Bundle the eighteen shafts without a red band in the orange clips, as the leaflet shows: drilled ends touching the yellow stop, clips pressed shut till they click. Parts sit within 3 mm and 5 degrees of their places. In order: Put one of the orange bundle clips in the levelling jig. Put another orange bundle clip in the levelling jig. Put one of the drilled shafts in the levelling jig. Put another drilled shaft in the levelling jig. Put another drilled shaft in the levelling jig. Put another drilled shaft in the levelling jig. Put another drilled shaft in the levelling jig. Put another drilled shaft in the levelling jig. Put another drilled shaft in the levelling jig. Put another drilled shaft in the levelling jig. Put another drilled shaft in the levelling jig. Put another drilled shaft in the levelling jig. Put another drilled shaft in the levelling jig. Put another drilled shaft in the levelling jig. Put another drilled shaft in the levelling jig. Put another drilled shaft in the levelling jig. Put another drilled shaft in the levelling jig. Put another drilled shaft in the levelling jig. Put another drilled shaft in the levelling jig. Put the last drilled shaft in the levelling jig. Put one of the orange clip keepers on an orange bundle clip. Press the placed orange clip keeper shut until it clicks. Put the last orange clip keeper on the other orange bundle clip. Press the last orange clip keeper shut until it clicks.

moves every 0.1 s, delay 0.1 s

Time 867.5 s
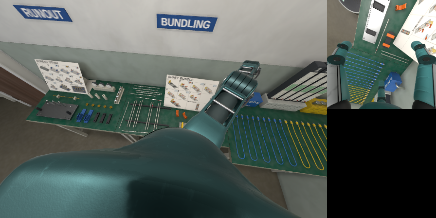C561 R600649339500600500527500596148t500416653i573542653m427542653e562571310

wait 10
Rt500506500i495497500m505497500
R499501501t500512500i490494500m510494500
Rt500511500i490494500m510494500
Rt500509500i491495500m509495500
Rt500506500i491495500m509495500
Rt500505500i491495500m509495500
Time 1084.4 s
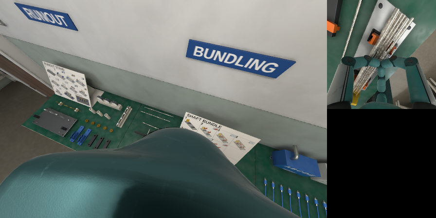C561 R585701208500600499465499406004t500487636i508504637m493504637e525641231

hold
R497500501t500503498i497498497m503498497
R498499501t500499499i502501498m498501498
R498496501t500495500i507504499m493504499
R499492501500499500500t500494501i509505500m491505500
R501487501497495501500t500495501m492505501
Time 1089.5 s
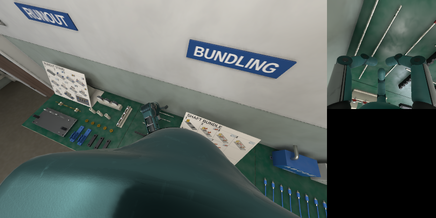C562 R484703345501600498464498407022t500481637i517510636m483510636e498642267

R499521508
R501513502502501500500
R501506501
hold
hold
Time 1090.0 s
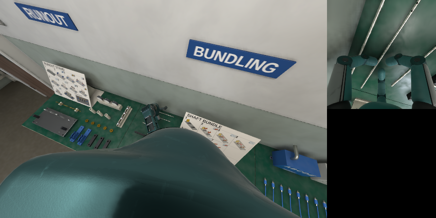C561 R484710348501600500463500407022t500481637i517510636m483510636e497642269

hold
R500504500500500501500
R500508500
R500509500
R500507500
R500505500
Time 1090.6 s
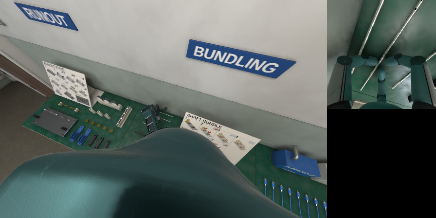C561 R483713348500600500463500407022t500481637i517510636m483510636e497642270

hold
hold
hold
Rt500506500i496498500m504498500
hold
Ri496498500m504498500
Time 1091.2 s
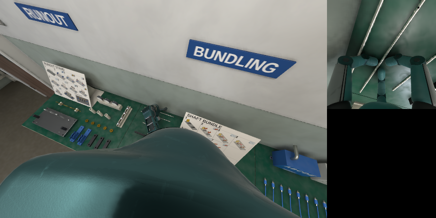C561 R483714348500600500463500407016t500485637i514508636m485508636e497642270

Rt500504500i496498500m504498500
Rt500504500i496498500m504498500
Rt500504500i496498500m504498500
Rt500499500i495497500m504497500
Ri495497499m505497499
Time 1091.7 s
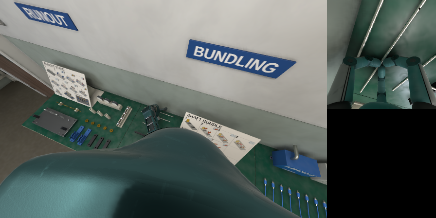C561 R483714348500600500463500407008t500489637i511506638m489506638e497642270

Ri494497499m506497499
Ri495497499m505497499
Rt500504498i496498497m504498497
Rt500505497i496498495m504498495
Rt500506497i495497495m505497495
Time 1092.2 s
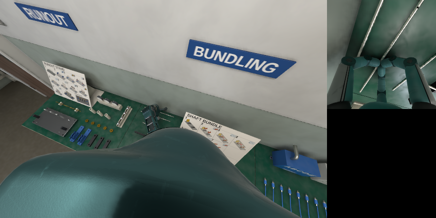C561 R483714348500600500463500407003t500487637i507504637m493504637e497642270

R500498500
R500494500
R500490500i494496495m506497495
R500485500
R500478500t500507496i492496494m507496494
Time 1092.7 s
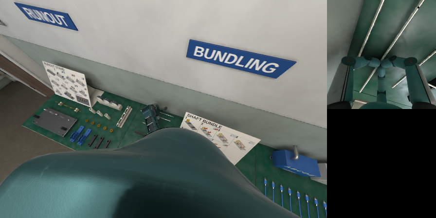C561 R483710348500600500463500407003t500487637i507504637m492504637e497642269

R500472499
R499468496t500508496i491495493m509495493
R497466488500501500500
R494465477501502499500t500509495i490494492m510494492
R495467465502503499500i489494491m511494491
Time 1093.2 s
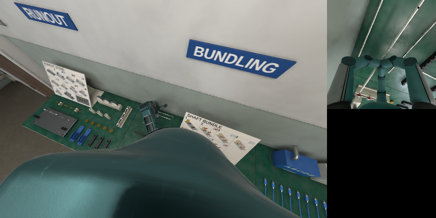C562 R482692342500600502462501408003t500487637i507504638m493504637e498643264

R497470454501504499500
R505476449499506500500
R515481449497508501500
R527484451493511503500
R538485453490513505500
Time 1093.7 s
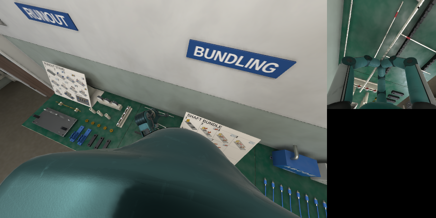C561 R487680317499600499450499413003t500487637i507504638m493504638e505645246

R544487455488514507500
R547489457487516509500
R547492458486518510500
R544495458487519510500
R540498459489520510500
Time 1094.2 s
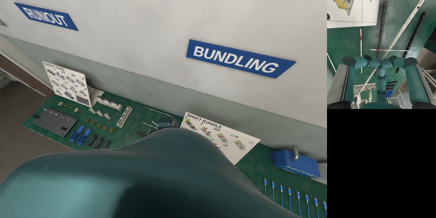C561 R510674293478596481430471435003t500487637i507504638m493504637e502644234

R536500459490521511500
R532502459492523511500
R528505459493525510500
R525508459495528508500
R524509461497530507500
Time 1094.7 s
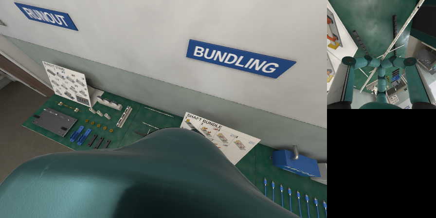C561 R526675271451586487418449475003t500488637i507504638m493504637e491643238

R524509461498533505500
R525509461498536502500
R527509461498539498500
R530508460497542495500
R534507459494544492500
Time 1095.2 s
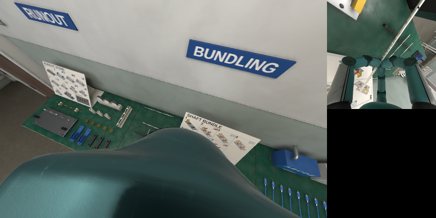C561 R539679251452585522422447533003t500488637i507504638m493504637e492644248

R536506458491546490500
R539506459488547489500
R541506461486547490500
R545508464483547492500
R549512468480548495500
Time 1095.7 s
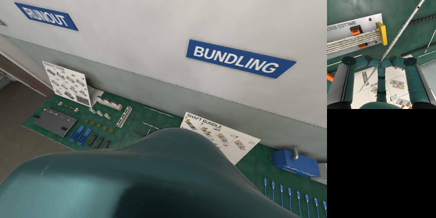C561 R561683231491596527472471592003t500488637i507504638m493504637e502645248

R549517473480545498500
R545521479482539500500
R534523486486530502500
R521521492491519502500
R510517496495509500500
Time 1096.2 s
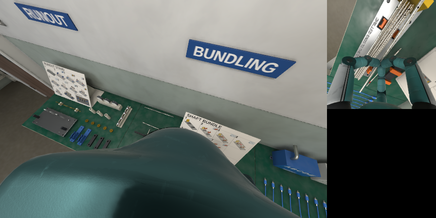C561 R581694220499600502534499594003t500488637i507504638m493504637e522643245

R504512499498503499500
R500507500
R500502500500500500500
hold
hold
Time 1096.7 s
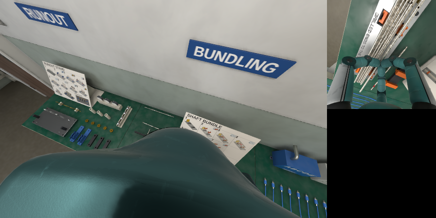C561 R583698219500600500537500593003t500488637i507504638m493504637e524643245

R499503501
R498506501
R497508501
R496507501
R496505502
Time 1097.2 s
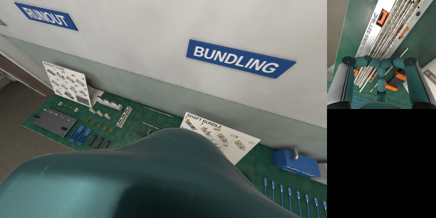C561 R581701220500600500536500593003t500488637i507504638m493504637e523643245

R496503502
R496501502
R496500501
R497500501
hold
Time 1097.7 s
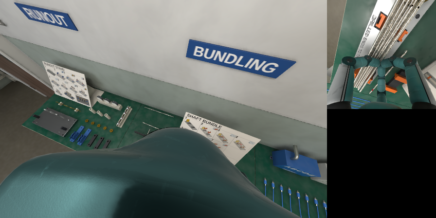C561 R580701221500600500536500593003t500488637i507504638m493504638e521643246

hold
Rt500507497i492495494m508495494
R498499500t500494507i506503505m494503505
R498496500t500475514i522513512m478512512
R498492500501500500500t500469515i528516512m470518514
R499489501501499500500t500466512i527516510m474515510
